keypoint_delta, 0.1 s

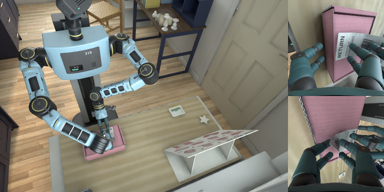R -131 935 438, 1 87 49, -30 -46 84, 13, tips 18 -14 131, 19 14 131, -19 15 131, -19 -15 131. L -163 961 530, 17 88 -44, 30 -47 -83, 60, tips 19 38 131, 19 -38 131, -19 -38 131, -19 38 131. Base. Camera 1051, 6 77 63, 100 -8 0

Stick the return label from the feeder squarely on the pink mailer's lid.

R508501498495502497488497503t500500500i500500500m500500500r500500500 L500500500502498497499502504t500500500i500500500m500500500r500500500 B500500500
